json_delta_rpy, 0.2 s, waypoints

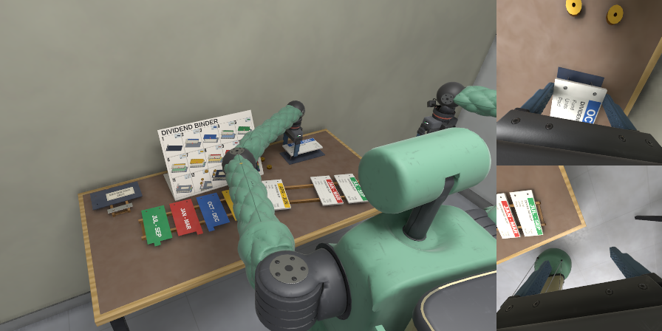R 550 -528 287, 0 0 -100, 0 -100 0, 110. L 967 -156 56, 0 0 -100, 99 15 0, 90. Base. Camera -267 434 996, 75 -23 -61, -28 -96 2

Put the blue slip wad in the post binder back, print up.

{"right": {"position": {"x": 0.0, "y": 0.9, "z": 0.4}, "rotation": {"roll": -0.1, "pitch": 0.0, "yaw": 0.0}}, "left": {"position": {"x": 0.2, "y": 0.8, "z": -5.1}, "rotation": {"roll": -0.2, "pitch": 0.0, "yaw": 0.0}, "grip": 0.76}}
